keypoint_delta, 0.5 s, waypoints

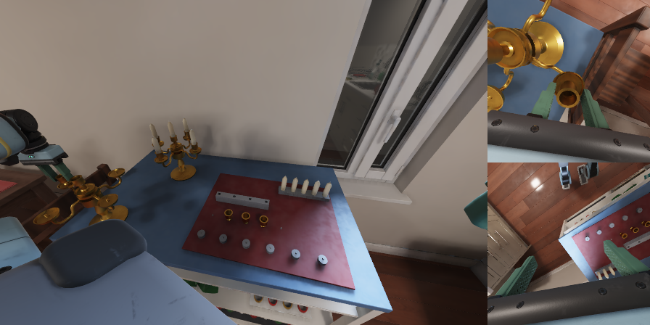R 251 110 53, 0 100 0, -86 0 50, 110. L -659 394 443, 5 100 -2, -100 5 0, 42. Base. Head 30 36. Camera 590, 0 59 80, 100 0 0

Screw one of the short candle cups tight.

R500500500 L500500500534497445466502555
